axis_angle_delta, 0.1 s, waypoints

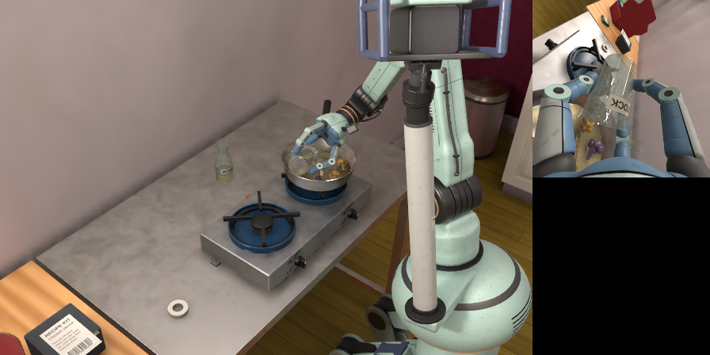R 306 115 225, 16 94 -29, 88 -1 47, 48, tips 0 -45 149, 22 15 148, -20 15 148. Base. Camera -436 1124 1137, 51 -60 -62, -77 -64 -1

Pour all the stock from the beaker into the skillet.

position: -0.5 2.2 0.5; rotation: -0.98 -0.18 0.02 25.1; gripper: 3.3; thumb: 0.0 2.4 -0.5; index: -1.1 -1.5 -0.6; middle: 1.1 -1.2 -0.6
base: 0.0 -0.1 0.0
